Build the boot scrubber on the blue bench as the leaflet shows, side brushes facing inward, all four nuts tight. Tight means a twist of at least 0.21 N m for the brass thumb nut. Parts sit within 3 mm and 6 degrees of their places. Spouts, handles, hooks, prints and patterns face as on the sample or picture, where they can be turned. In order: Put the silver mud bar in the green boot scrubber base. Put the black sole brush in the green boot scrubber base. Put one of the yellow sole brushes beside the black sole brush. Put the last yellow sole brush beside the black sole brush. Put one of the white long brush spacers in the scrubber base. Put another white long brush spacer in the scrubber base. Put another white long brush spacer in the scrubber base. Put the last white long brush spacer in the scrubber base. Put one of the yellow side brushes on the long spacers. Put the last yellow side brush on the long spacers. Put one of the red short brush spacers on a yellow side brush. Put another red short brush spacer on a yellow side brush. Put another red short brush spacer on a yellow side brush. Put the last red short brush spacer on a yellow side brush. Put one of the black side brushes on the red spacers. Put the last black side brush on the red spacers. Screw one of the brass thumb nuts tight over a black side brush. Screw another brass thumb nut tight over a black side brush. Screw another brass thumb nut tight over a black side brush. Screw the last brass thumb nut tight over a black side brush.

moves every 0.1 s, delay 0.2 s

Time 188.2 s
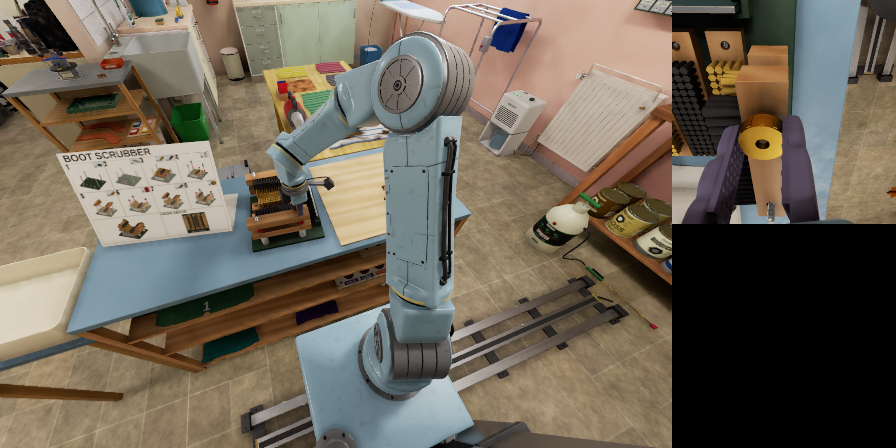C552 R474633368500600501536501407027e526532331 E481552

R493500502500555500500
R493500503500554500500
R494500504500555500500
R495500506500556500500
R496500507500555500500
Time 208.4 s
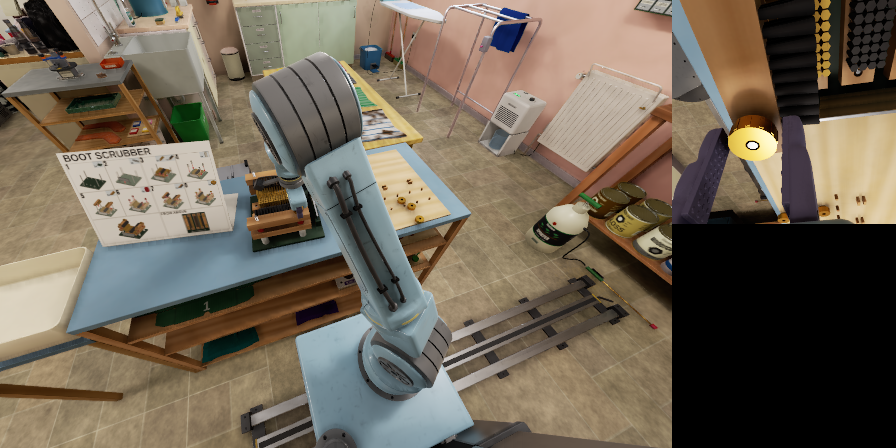C552 R471634376500600501458499591039e493533314 E481552

R495500493500443500500
R497500491500443500500
R499500490500443500500
R502500490500441500500
R503500492500443500500
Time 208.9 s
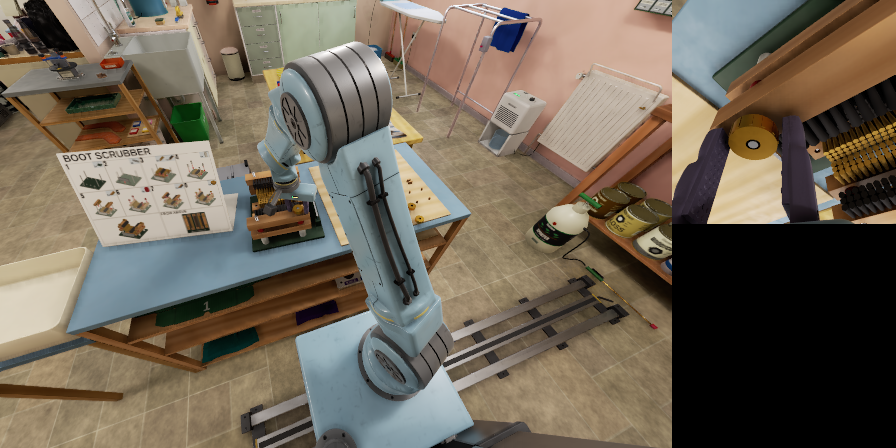C552 R468634372500600501400500502039e500531317 E481552

R505500492500443500500
R506500494500445500500
R508500495500445500500
R508500497500445500500
R509499499501445500500
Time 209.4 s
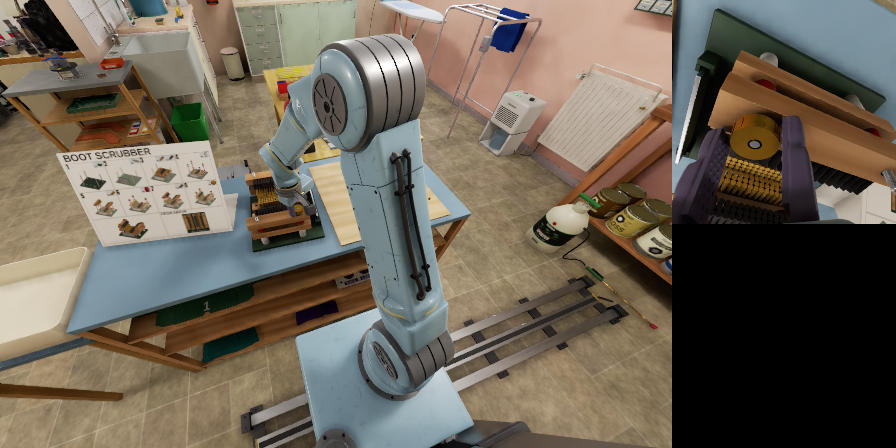C552 R470634368500600501450500413039e508530319 E481552

R509500500500446500500
R508500501500447500500
R508500504500447500500
R507500505500448500500
R506500507500446500500
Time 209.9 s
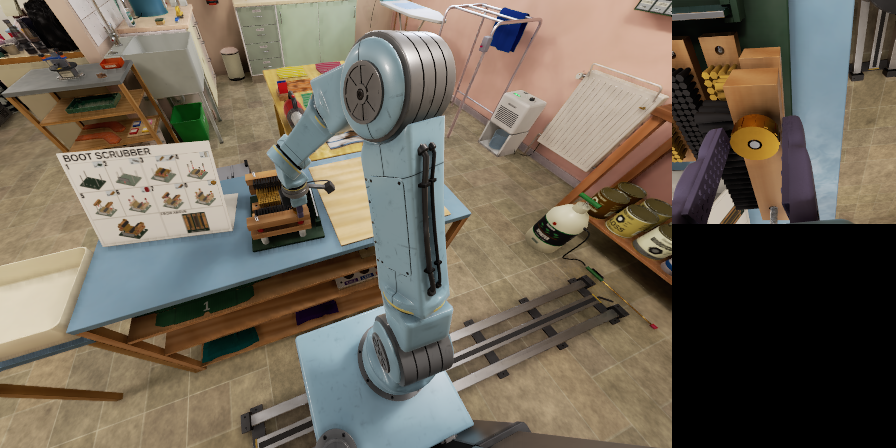C552 R475634367500600501548501413039e517529322 E481552

R503500507500452500500
R501500506500462500500
R499500504500474500500
R497501502499489500500
R497501501499497500461
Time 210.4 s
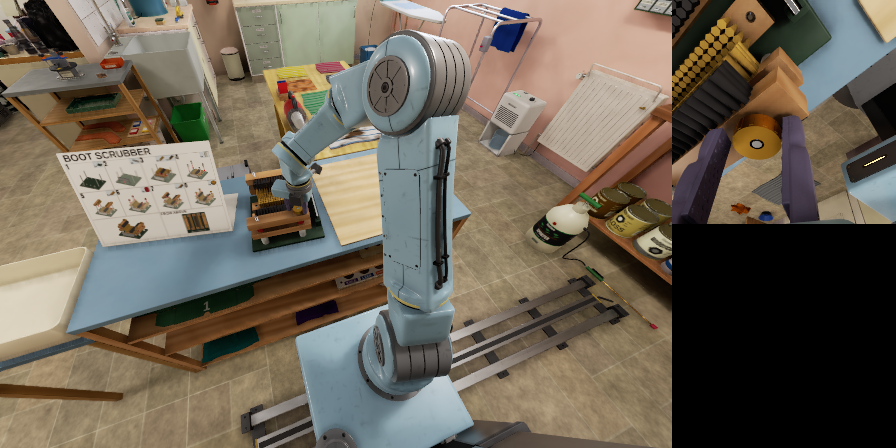C552 R477633371500600502598500480039e523531328 E481552

R499500501500500500500
R499499500
hold
hold
hold
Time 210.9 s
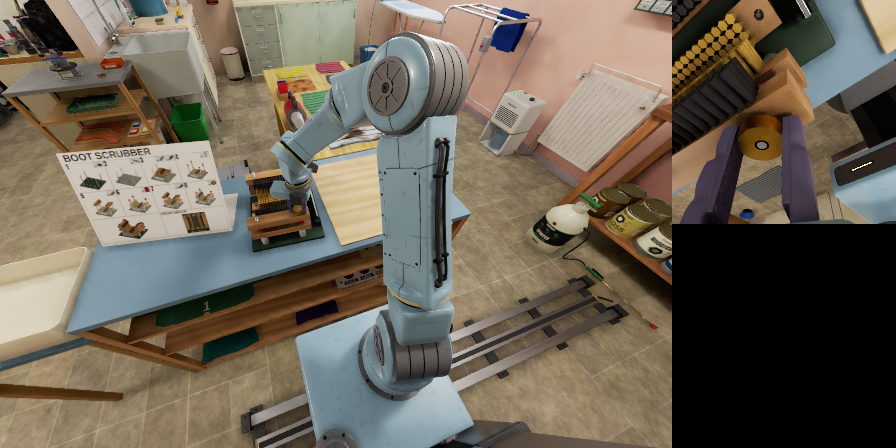C552 R476634371500600501599500486028e524532329 E481552

hold
hold
R499500499500512500500
R499500497500525500500
R498500496500538500500
R497500495500549500500
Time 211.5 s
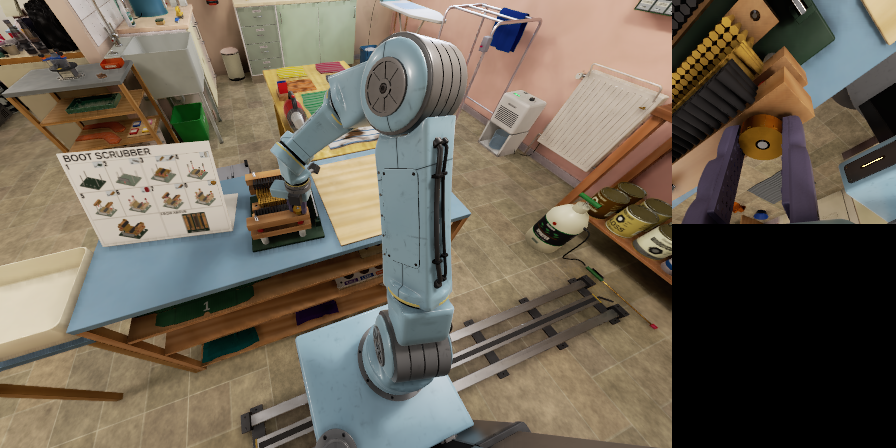C552 R476634371500600501598500479027e523532329 E481552

R495500496500552500500
R494500496500553500500
R494500498500555500500
R493500499500556500500
R493500500500555500500
